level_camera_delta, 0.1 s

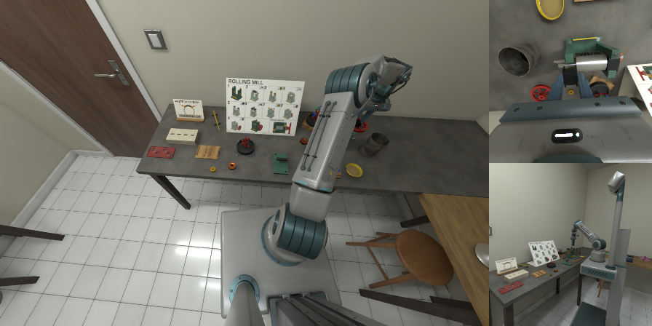R 542 549 586, 0 100 1, -100 0 8, 28. Base. Camera 1565, 0 85 53, 100 0 0

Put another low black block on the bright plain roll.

R500508500499500500473 B500500500
